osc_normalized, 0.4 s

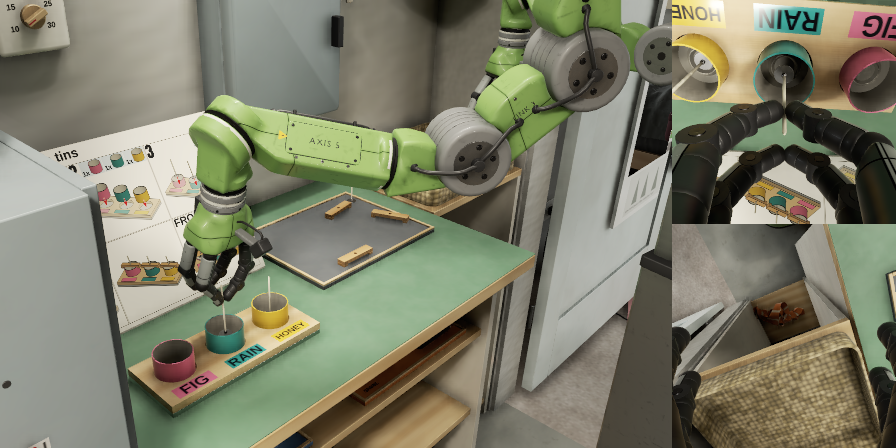R 426 -150 209, 0 0 -100, 20 98 0, 126, tips 18 -74 147, 18 74 147, -18 74 147, -18 -74 147. L 322 563 108, 21 4 -98, -21 98 -1, 0, tips 18 8 146, 18 -8 147, -18 -6 146, -18 8 147. Base. Camera -443 909 624, 72 -53 -45, -59 -81 1

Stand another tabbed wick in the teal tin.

[0.000, 0.000, 0.000, 0.000, 0.000, 0.000, -1.00, 0.000, 0.000, 0.000, 0.000, 0.000, 0.000, 0.000, 0.000, 0.000, 0.000, 0.000, 0.000, 0.002, 0.002, -0.051, -0.009, 0.000, -0.001, 1.00, 0.000, 0.000, 0.000, 0.000, 0.000, 0.000, 0.000, 0.000, 0.000, 0.000, 0.000, 0.000, 0.000, 0.000, 0.000]
